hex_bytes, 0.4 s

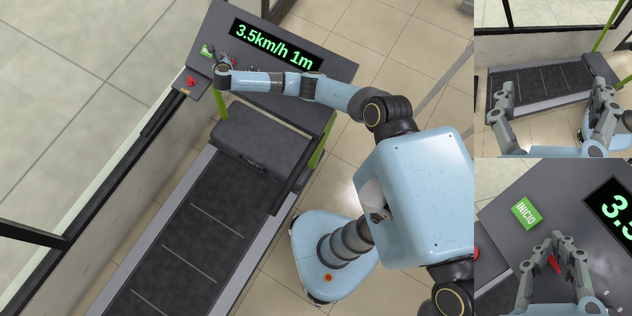R -121 1248 911, -7 56 82, 89 -34 31, 0. L -48 1284 -216, -52 50 70, 76 -10 64, 104. Camera 2213, -5 93 35, 100 5 0

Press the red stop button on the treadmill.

7DC80B837800800800FFF800801800800800800000
